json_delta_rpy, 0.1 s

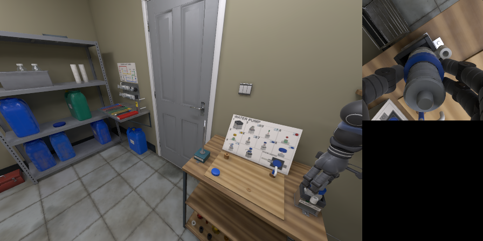R 800 -190 142, 0 -1 -100, -81 59 0, 51, tips 0 -37 176, 15 36 178, -15 36 178. Base. Camera 129 53 641, 70 57 -42, 63 -78 -1

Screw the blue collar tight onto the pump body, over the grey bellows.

{"arm": {"position": {"x": 0.7, "y": 0.2, "z": 0.0}, "rotation": {"roll": 0.0, "pitch": -0.1, "yaw": -10.6}, "grip": 0.24}}
